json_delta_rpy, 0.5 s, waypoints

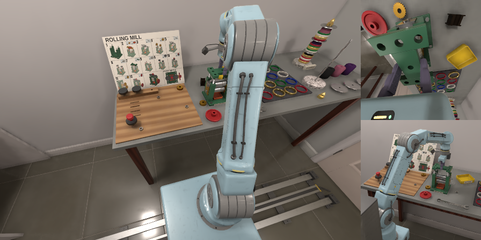R 585 -190 183, -1 0 -100, 100 0 -1, 40. Base. Camera 14 165 557, 61 -16 -78, -25 -97 0

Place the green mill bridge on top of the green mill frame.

{"arm": {"position": {"x": -0.2, "y": -0.4, "z": -14.7}, "rotation": {"roll": -0.1, "pitch": 0.1, "yaw": 0.0}, "grip": 0.01}}
